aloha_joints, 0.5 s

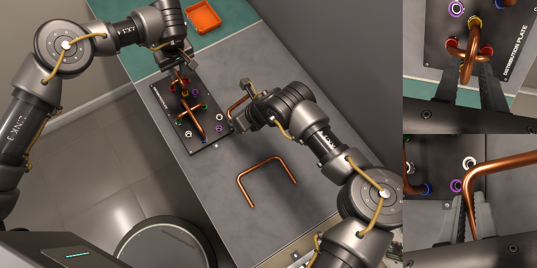R joints 94 17 -105 80 -53 15 91, 604 -48 956, 3 42 -91, 92 -38 -14, 13. L joints 102 6 -128 53 -65 32 15, 674 187 967, 1 -1 -100, -83 56 -1, 24. Torso joints 761. Base. Camera 271 -113 1745, 30 16 -94, 44 -90 -2
[1.778, 0.107, -2.238, 0.919, -1.140, 0.551, 0.268, 0.22, 1.639, 0.303, -1.829, 1.396, -0.931, 0.260, 1.594, 0.12, 0.761, 0.000, 0.000, 0.000]

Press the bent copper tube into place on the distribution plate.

[1.824, 0.522, -1.905, 1.620, -0.894, 0.285, 0.284, 0.27, 1.633, 0.481, -1.798, 1.662, -0.794, 0.347, 1.331, 0.00, 0.760, 0.000, 0.000, 0.000]
